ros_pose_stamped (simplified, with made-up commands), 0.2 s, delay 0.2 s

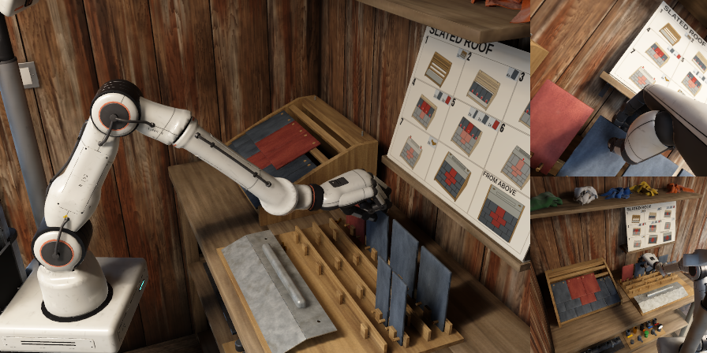R 799 207 162, 59 25 -77, 71 30 64, 6, tips 21 52 176, 34 79 178, 9 79 177, -14 57 91, -30 56 82. Base. Camera 647 -1070 928, -9 88 -46, 100 8 -4
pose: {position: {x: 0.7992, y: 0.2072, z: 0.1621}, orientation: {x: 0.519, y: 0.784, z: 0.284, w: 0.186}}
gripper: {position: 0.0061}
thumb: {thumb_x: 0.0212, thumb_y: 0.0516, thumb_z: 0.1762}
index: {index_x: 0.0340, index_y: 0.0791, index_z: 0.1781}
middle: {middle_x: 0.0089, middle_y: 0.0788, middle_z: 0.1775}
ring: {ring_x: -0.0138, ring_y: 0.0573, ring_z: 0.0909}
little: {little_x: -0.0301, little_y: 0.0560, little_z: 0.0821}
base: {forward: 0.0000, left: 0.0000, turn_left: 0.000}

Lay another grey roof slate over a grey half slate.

pose: {position: {x: 0.7902, y: 0.2031, z: 0.2103}, orientation: {x: 0.518, y: 0.780, z: 0.294, w: 0.190}}
gripper: {position: 0.0000}
thumb: {thumb_x: 0.0243, thumb_y: 0.0786, thumb_z: 0.1665}
index: {index_x: 0.0311, index_y: 0.0655, index_z: 0.1731}
middle: {middle_x: 0.0079, middle_y: 0.0681, middle_z: 0.1718}
ring: {ring_x: -0.0137, ring_y: 0.0580, ring_z: 0.0847}
little: {little_x: -0.0289, little_y: 0.0574, little_z: 0.0772}
base: {forward: -0.0001, left: 0.0000, turn_left: 0.000}
